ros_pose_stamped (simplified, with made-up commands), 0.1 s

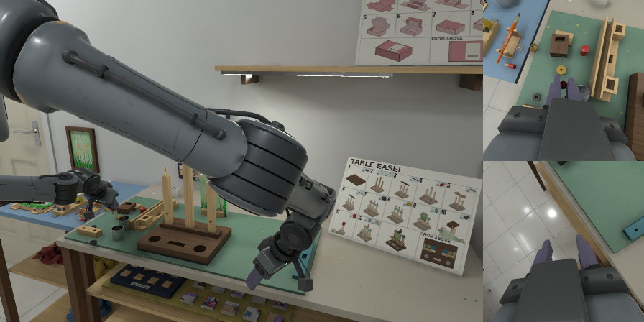R 512 -233 101, 0 53 -85, 100 0 -1, 49. L 438 440 98, 53 45 -72, 53 -84 -13, 15. Base. Camera 3 -685 605, 67 68 -29, 71 -70 0
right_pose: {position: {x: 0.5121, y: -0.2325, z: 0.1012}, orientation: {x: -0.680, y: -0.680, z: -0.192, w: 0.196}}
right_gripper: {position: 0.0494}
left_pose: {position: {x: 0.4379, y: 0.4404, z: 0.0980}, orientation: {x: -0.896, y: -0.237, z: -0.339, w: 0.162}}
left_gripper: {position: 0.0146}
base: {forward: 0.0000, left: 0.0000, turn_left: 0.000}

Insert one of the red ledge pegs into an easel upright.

right_pose: {position: {x: 0.5121, y: -0.2329, z: 0.1011}, orientation: {x: -0.681, y: -0.679, z: -0.192, w: 0.196}}
left_pose: {position: {x: 0.4437, y: 0.4163, z: 0.1025}, orientation: {x: -0.901, y: -0.165, z: -0.352, w: 0.195}}
left_gripper: {position: 0.0000}
base: {forward: 0.0001, left: 0.0001, turn_left: 0.000}
